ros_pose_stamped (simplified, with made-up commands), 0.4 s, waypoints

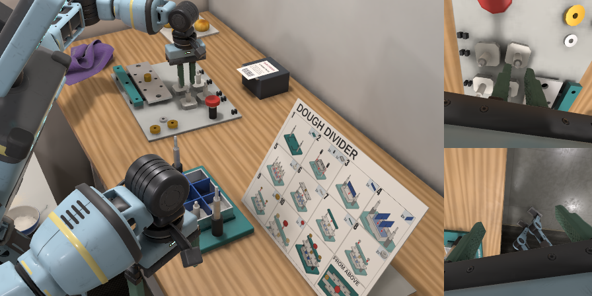R 468 -363 1058, 0 0 -100, -64 -77 0, 110. L 434 507 920, 0 0 -100, -93 -37 0, 22. Base. Camera 577 -953 1789, -2 79 -61, 100 2 -1
right_pose: {position: {x: 0.4683, y: -0.3627, z: 1.0581}, orientation: {x: 0.940, y: -0.340, z: 0.000, w: 0.001}}
right_gripper: {position: 0.1100}
left_pose: {position: {x: 0.4340, y: 0.5069, z: 0.9203}, orientation: {x: 0.828, y: -0.561, z: -0.001, w: 0.001}}
left_gripper: {position: 0.0219}
base: {forward: 0.0000, left: 0.0000, turn_left: 0.000}

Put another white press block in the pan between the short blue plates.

right_pose: {position: {x: 0.4683, y: -0.3626, z: 1.0583}, orientation: {x: 0.941, y: -0.340, z: 0.000, w: 0.001}}
left_pose: {position: {x: 0.4346, y: 0.5061, z: 0.8960}, orientation: {x: 0.828, y: -0.561, z: -0.001, w: 0.001}}
left_gripper: {position: 0.0307}
